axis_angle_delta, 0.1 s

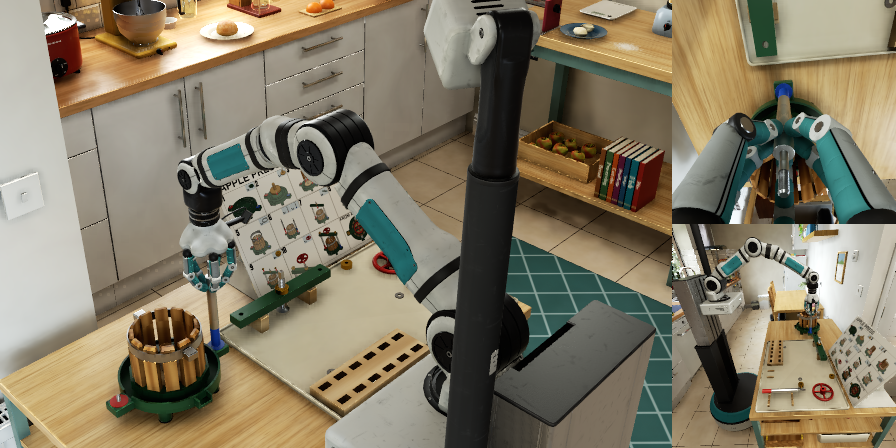R 722 -16 213, 0 0 -100, -51 86 0, 15, tips 0 -15 146, 14 -5 147, 9 12 146, -9 13 147, -15 -4 147. Base. Camera -494 864 1251, 60 -61 -52, -72 -70 0

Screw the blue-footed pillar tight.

position: 0.1 0.0 0.1; rotation: 0.00 0.00 -1.00 27.0; gripper: 0.0; thumb: 0.0 0.9 -0.5; index: -1.2 0.5 -0.7; middle: -0.7 -0.9 -0.6; ring: 0.7 -1.2 -0.7; little: 1.3 0.3 -0.7
base: 0.0 0.0 0.0
